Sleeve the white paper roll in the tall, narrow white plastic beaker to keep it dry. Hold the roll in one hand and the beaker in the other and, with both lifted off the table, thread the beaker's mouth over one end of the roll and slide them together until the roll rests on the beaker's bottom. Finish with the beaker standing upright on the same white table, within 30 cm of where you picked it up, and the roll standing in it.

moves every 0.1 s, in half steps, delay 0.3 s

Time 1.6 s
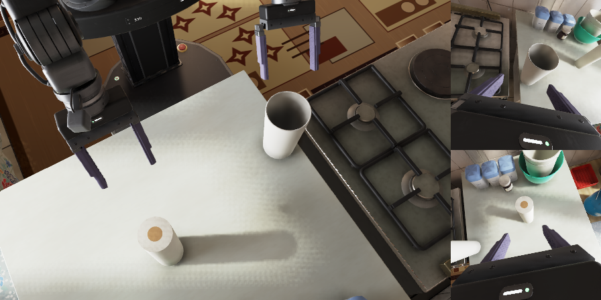C567 R459670309523589460413500450082e405579405 L538695380509572431403491477110e514578473

R514518462483498489500 L498524501471522493500
R511516466485498491500 L497516502470520494500
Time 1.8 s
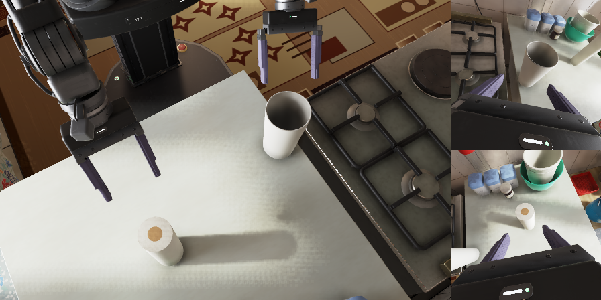C567 R461672304526585454413499451082e407580403 L538699379504565424401492488110e517581467

R510514472487498492500 L495510503468516492500
R509512477490498492500 L493508504466514491500
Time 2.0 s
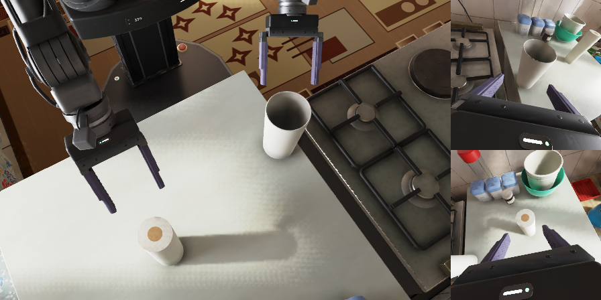C567 R463674299529581449413500450082e408581401 L538702379498557418400494498110e521585460

R505508485492500496500 L494506506473510496500
L498502504487504499500
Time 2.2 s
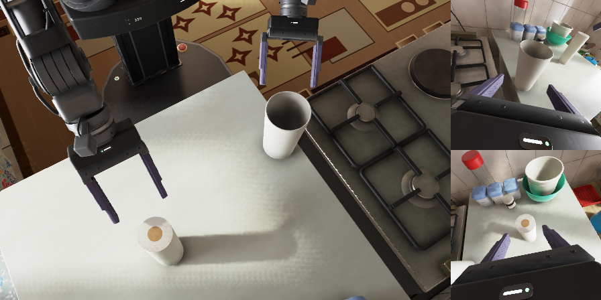C567 R464676296532577445414500449082e408582399 L537703379494547412400497505110e525590454

hold
hold
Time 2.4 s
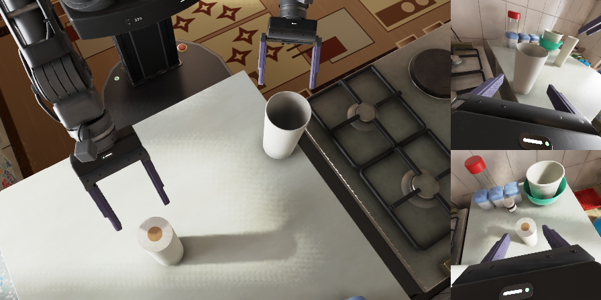C567 R465677293533575443414500449082e408583397 L537703379491538408400499509110e529595450

hold
hold
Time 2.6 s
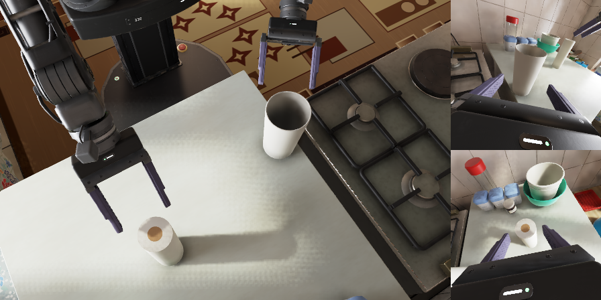C567 R465677294533575443414500450082e408583397 L537703380491536407400500510110e529596449

R499502503
L498504501
hold
R499502503
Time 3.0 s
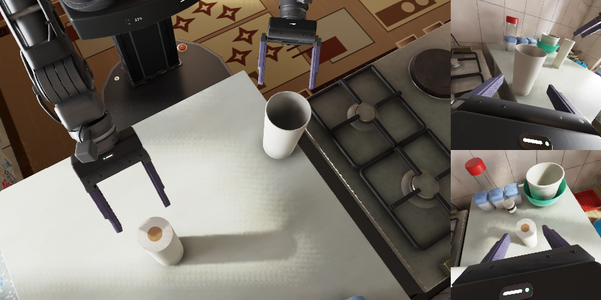C567 R465677294533575443414500449082e408583397 L537703379491536407400500510110e529596449

hold
hold
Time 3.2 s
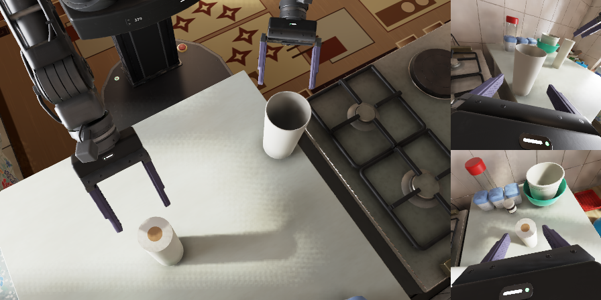C567 R465677294533575443414500449082e408583398 L537703379491536407400500510110e529596449

R501510494 L497510481
R507520488 L496520457
R511528481 L496526443
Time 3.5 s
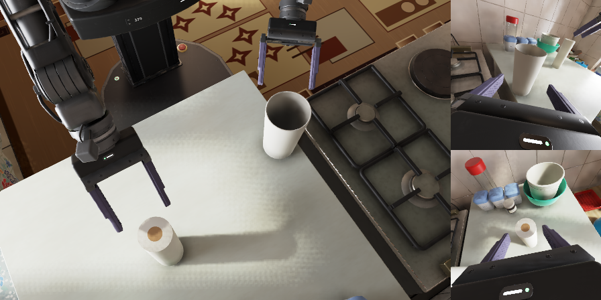C567 R465677294533575443414500449082e408583398 L537703379491536407400500510110e529596449

R513530480 L494528437
R511530481 L493528435
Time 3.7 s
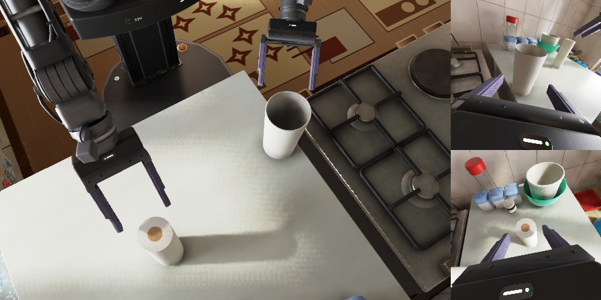C567 R465678293533575443414500449082e410585396 L536705376491536407400500510110e529599446

R511526483 L493526438e483524463
R508520487 L494524444
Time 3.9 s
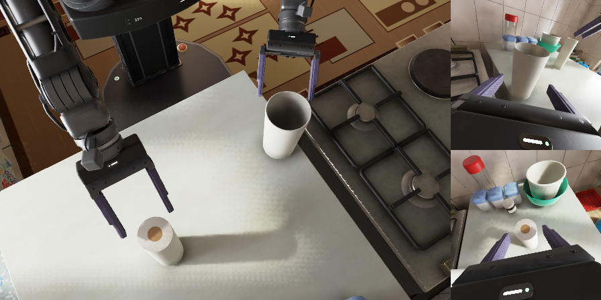C567 R467682290533575443414500449082e412587393 L536708369491536407401500510110e528602441

R506514491 L495520453
R504512492 L497516466
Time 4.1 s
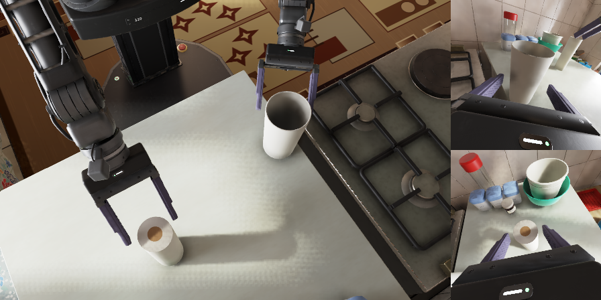C567 R468684289533575443414500449082e412588391 L535710363490536407401500510110e528604439

R504512495 L496512476
R503508498 L500508488
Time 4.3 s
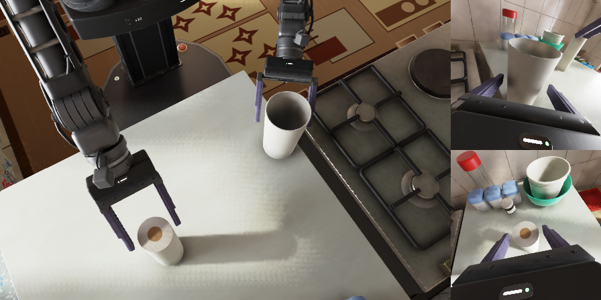C567 R469687287533575443414500449082e414590389 L535713357490536407401500510110e526607435

hold
L499500503
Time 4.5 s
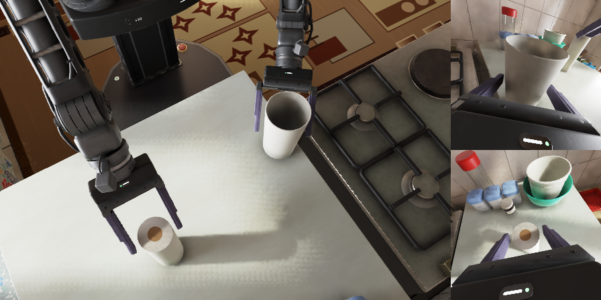C567 R470688286533575443414500450082e415591387 L534715352491536407400500510110e525610432

hold
hold
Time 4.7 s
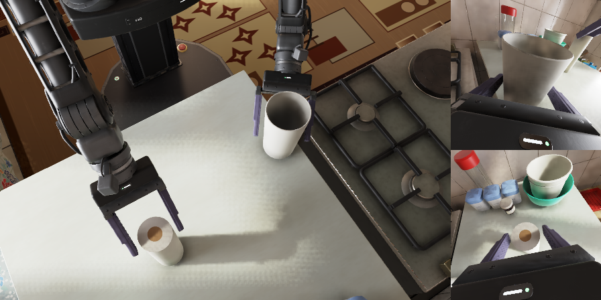C567 R470689285533575443414500449082e415591387 L534715350491536407400500510110e525610432

hold
L501500502
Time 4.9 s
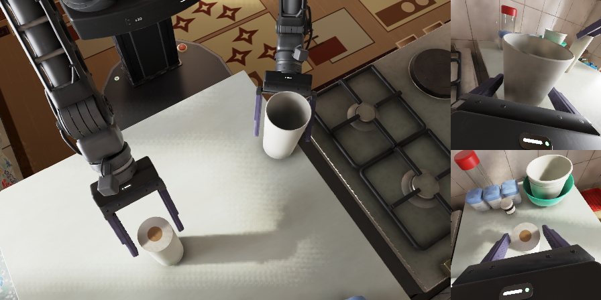C567 R470689285533575443414500449082e415591387 L534715351491536407400500510110e525610432

L502500503
hold
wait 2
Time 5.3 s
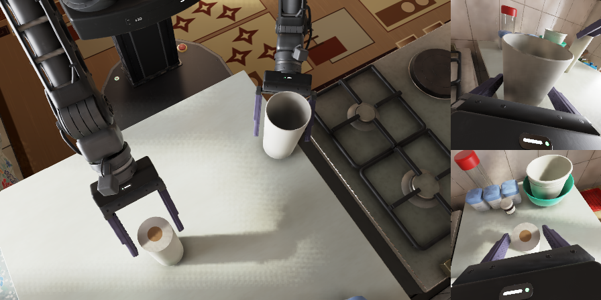C567 R470689285533575443414500449082e415591387 L534715351491536407400500510110e525610432

R499500503500500500495 L498500501500500500495
hold
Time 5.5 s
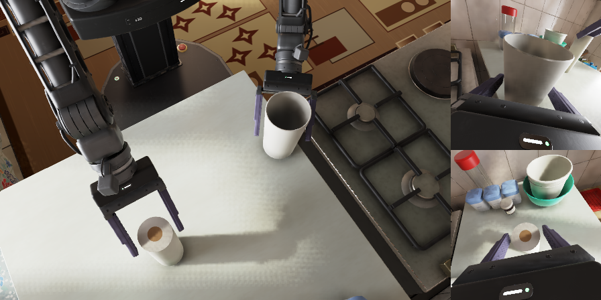C567 R470689285533575443414500449082e415591387 L534715351491536407400500510110e526610432

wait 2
R498502501500500500495 L499502503500500500495
hold
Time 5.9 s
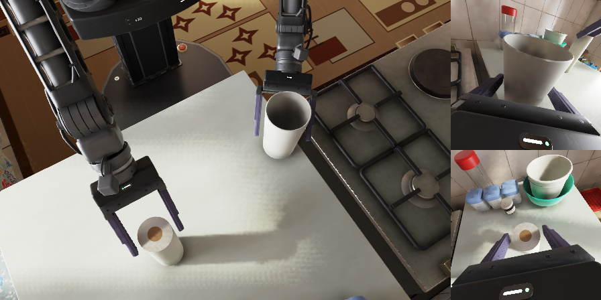C567 R470689285533575443414500449077e415591387 L534715351491536407400500510105e525610432

R499500503500500500495 L501502502500500500495
hold
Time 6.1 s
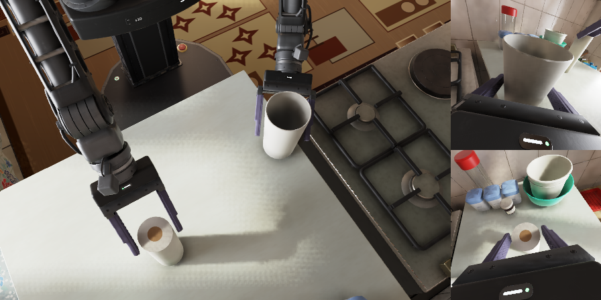C567 R470689285533575443414500449072e415591387 L534715351491537407400500510100e525610432

R499500503500500500495 L499500503500500500495
hold
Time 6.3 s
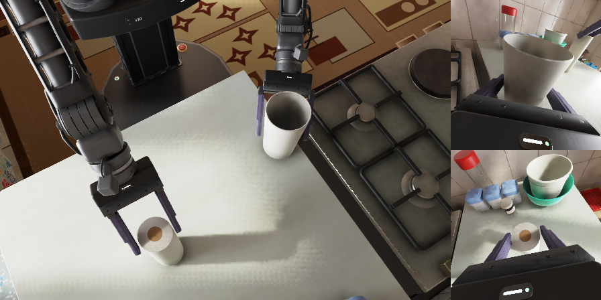C567 R470689285533575443414500449068e415592387 L534715351491537407400500510096e525610432

R498500501500500500495 L498500501499500498495
hold
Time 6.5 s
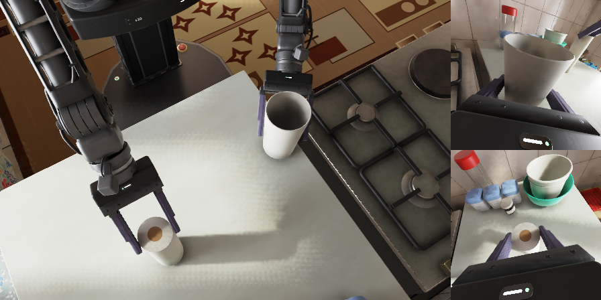C567 R470689285533575443414500449064e415591387 L534715351491537407400500510091e526610432

R498500501500500500495 L498500501500500500500
hold
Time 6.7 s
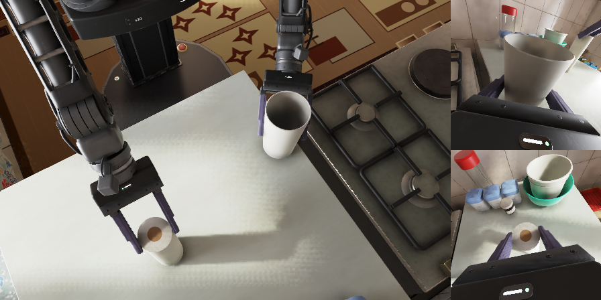C567 R470689285533575443414500449062e415591387 L534715351491537407400500510091e525610432

hold
R499500503500500500495
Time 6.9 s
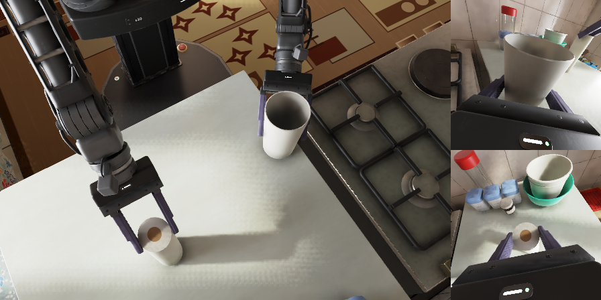C567 R470689285533575443414500449060e415591387 L534715351491537407400500510090e525610432

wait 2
R501488502 L501494502
R501466502498500501495 L500480500
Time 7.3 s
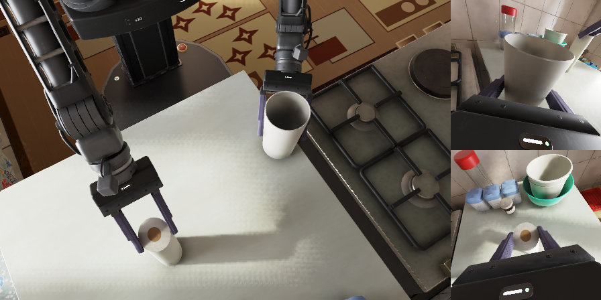C567 R470689285533575443414500449058e415591387 L534715351491537407400500510090e525610432

R502440503497498499500 L493466493
R503418505500496500500 L485456484
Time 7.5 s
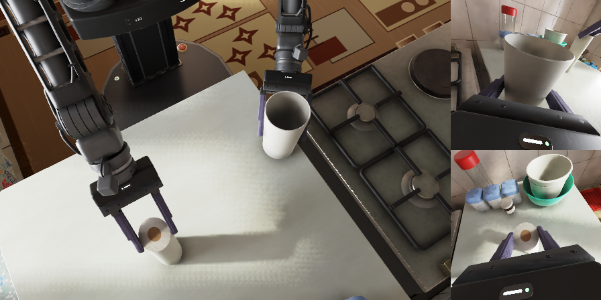C567 R470688285533575443414500449057e415591387 L534715351491537407400500510090e525609433

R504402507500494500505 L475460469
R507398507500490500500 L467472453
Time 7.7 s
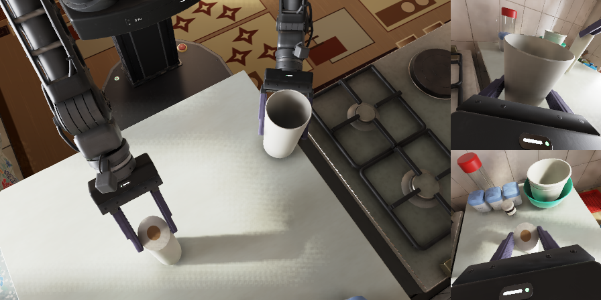C567 R470683285533575443414500449056e415590389 L534712350491537407400500510090e525608433

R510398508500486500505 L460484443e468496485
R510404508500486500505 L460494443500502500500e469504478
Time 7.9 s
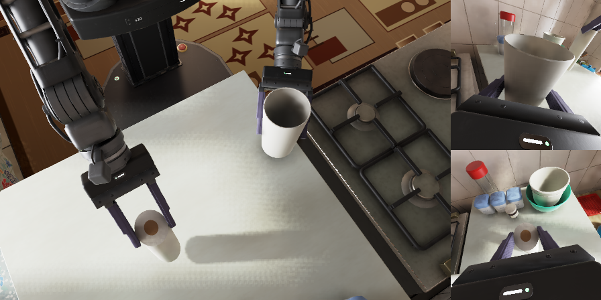C567 R471673286535575444415500448056e413587392 L532707348491537407400500510090e523604435

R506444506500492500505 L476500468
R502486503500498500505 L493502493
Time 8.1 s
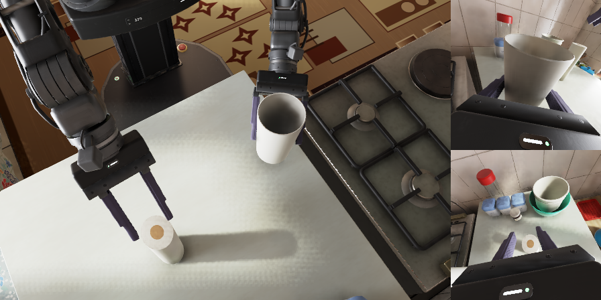C567 R472658287538575446418500443050e408584396 L527704340491537407400500510090e519603434

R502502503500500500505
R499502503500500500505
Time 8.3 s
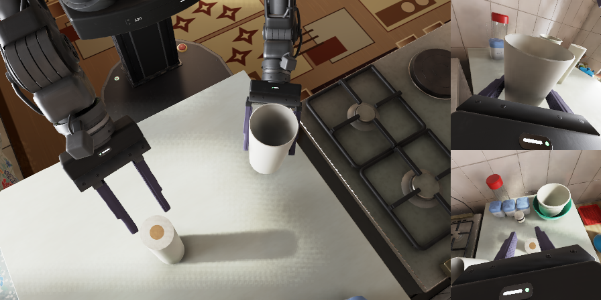C567 R473651287540575447420500440045e407583397 L524704335490537408401500511090e517603432

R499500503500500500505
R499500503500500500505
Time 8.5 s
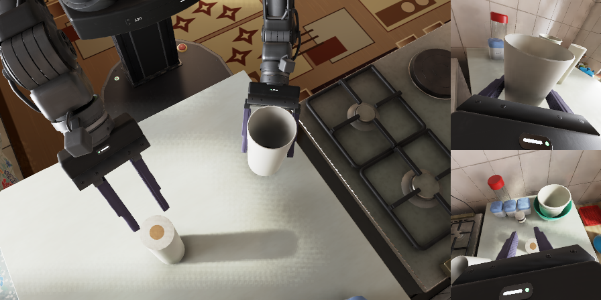C567 R473651287540575447420500440040e407584397 L524704335490537408401500511090e517604432

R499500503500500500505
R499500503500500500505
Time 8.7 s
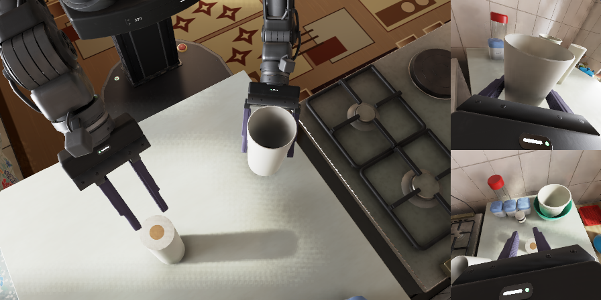C567 R473651287540575447420500440035e407584397 L524704335490537408401500511090e517604432

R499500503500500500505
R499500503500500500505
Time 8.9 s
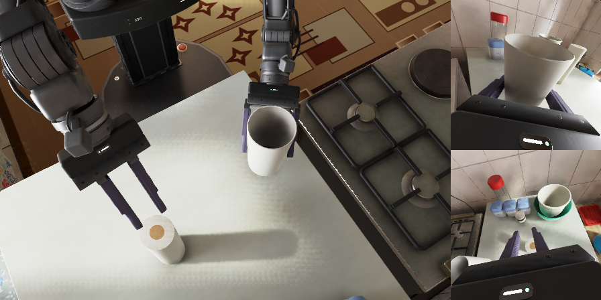C567 R473651287540575447420500440030e407584397 L524704335490537408401500511090e517603432

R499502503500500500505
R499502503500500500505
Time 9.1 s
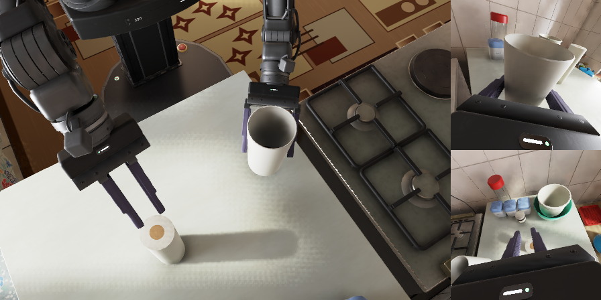C567 R473651287540575448420500440025e407584397 L524704335490537408401500511090e517603432

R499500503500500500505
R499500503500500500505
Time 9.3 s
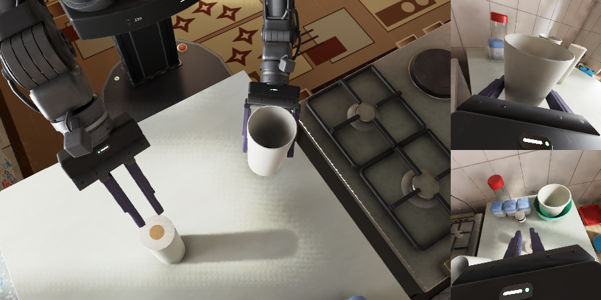C567 R473651287540575448420500440020e407584397 L524704335490537408401500511090e517603432

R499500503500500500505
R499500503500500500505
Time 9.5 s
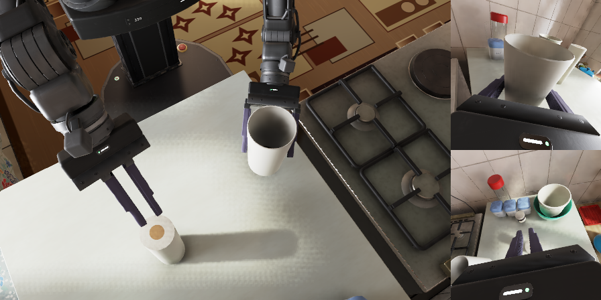C567 R473651287540575448420500440015e407584397 L524704335490537408401500511090e517603432

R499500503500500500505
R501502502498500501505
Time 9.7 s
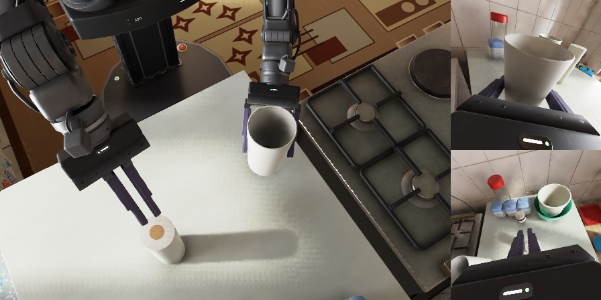C567 R473651287540576448420500440010e407584396 L524704335490537408401500511090e517603432

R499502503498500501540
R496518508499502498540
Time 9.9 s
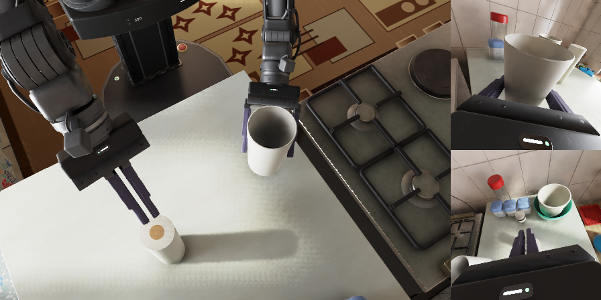C567 R473651287540576448420500440005e407584396 L524704335490537408401500511090e517603432

R489542509499502498540
R483562514499504498540
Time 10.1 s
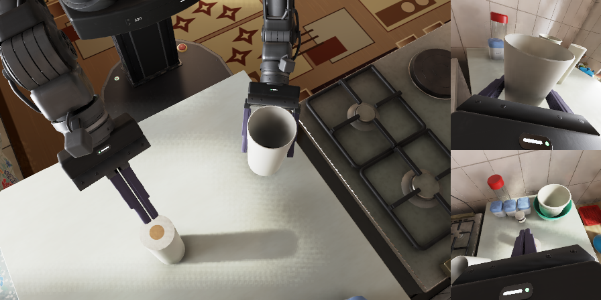C567 R473651287539575447420499440001e407584397 L524704335490537408401500511090e517603432

R480570520498504497540
R477570523496504498540
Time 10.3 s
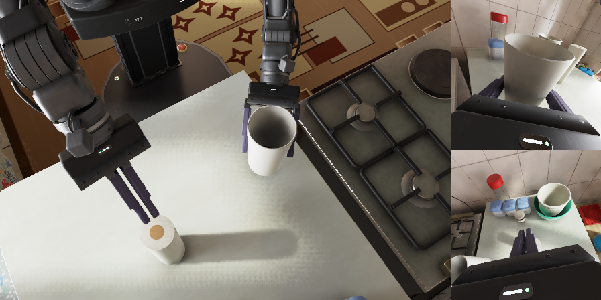C567 R472656288539575447420500440014e406583397 L524704335490537408401500511090e517604432

R478568524497504499540
R483558521497504499540
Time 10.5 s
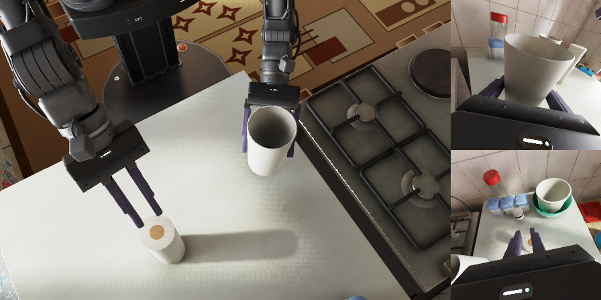C567 R470664290539574446419500442032e405583397 L524704335490537408401500511090e517604432

R488544518499504498532
R493526512
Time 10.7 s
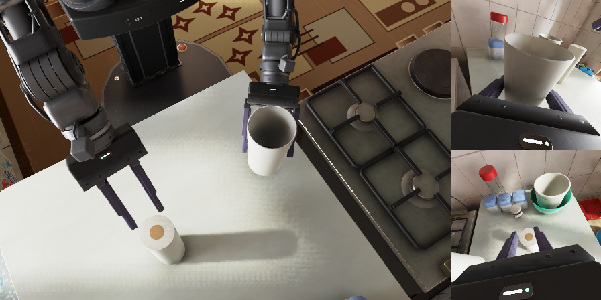C567 R467671292539573444418500443050e404583397 L524704335490537408401500511090e517603432

R497510507
hold
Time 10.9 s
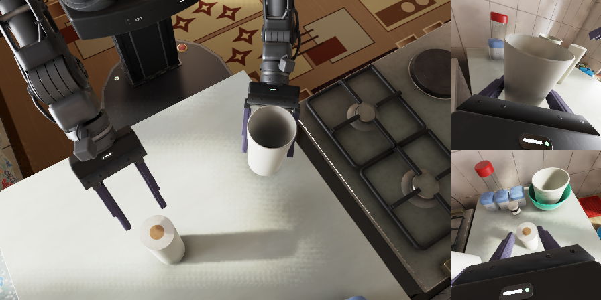C567 R466676294538573443417500444068e404584396 L524704335490537408401500511090e517603432

hold
R508518487
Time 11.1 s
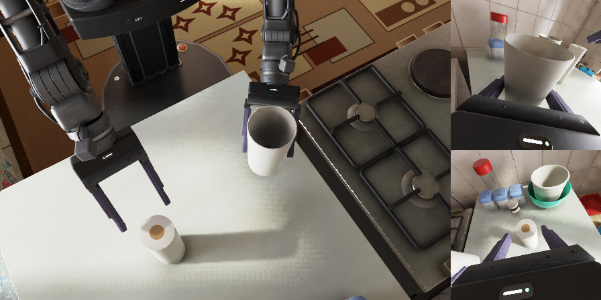C567 R465677294538573443417500445082e404584396 L524704335490537408401500511090e517604432

R517536475
R520542472
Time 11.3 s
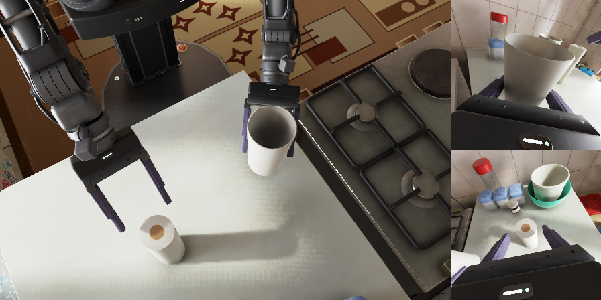C567 R465677294538573443417500445082e404584396 L524704335490537408401500511090e517604432

R520538475
R516528480
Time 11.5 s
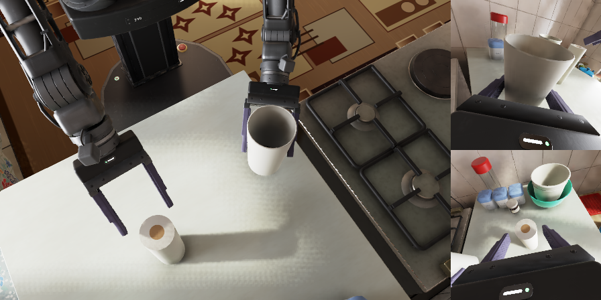C567 R467682291538573443417500444082e407586392 L524704335490537408401500511090e517604432

R510520486
R504510495
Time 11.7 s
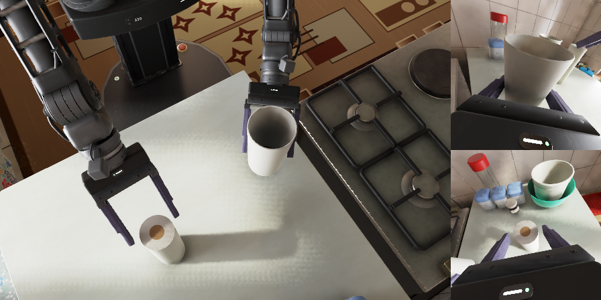C567 R469686288538573443417500445082e409589388 L524704335490537408401500511090e517604432

hold
R501500502
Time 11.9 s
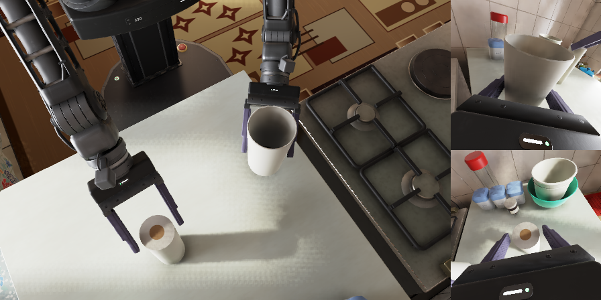C567 R471688286538573443417500444082e410591386 L524704335490537408401500511090e517603432

hold
R499500503500500500495
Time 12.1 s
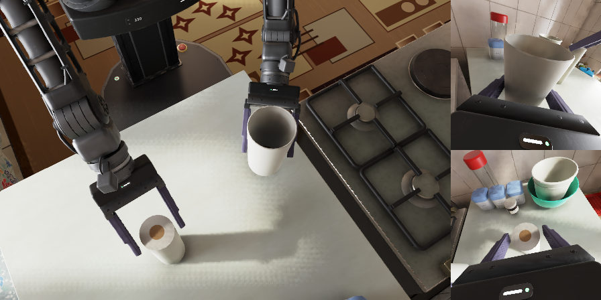C567 R471689286538573443417500444082e410592386 L524704335490537408401500511090e517603432

hold
hold
R501500502498500501495
